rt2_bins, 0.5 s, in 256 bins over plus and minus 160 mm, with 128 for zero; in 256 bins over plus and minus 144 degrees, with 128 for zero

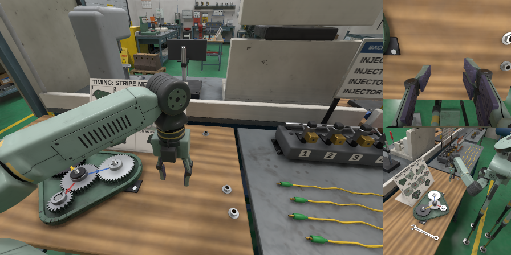R 523 132 112, 0 0 -100, 11 -99 0, 57. Base. Camera 242 20 484, 80 18 -57, 22 -98 0

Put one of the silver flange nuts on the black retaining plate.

0 126 103 139 128 128 128 140 128 128 128
